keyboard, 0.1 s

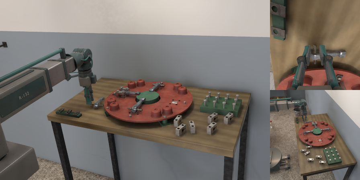R -281 605 1286, 0 100 0, 16 0 99, 22. Camera 1468, -4 41 91, 100 9 0

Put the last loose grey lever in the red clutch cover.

> d2 w3 q8 j1 z12
